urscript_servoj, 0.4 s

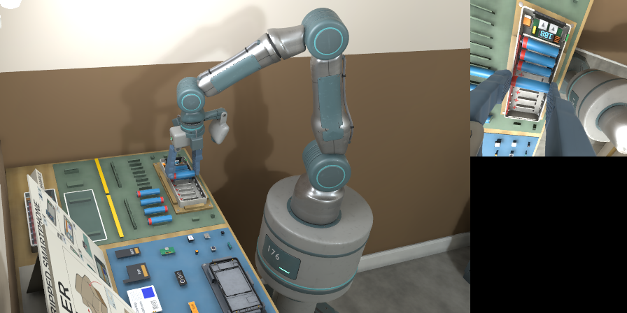R joints 39 8 120 -2 59 -107, 324 -253 60, -11 5 -99, -92 36 12, 63. Torso joints 36. Base. Camera 1198 658 958, -63 -55 -55, -71 69 13
servoj([0.6894, 0.1372, 2.0967, -0.0386, 1.0230, -1.8620])
rq_move(76)
set_torso([0.036])
set_base([0.000, 0.000, 0.0000])

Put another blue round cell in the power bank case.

servoj([0.6918, 0.1385, 2.1480, -0.0379, 0.9359, -1.8622])
rq_move(86)
set_base([0.000, 0.000, 0.0002])
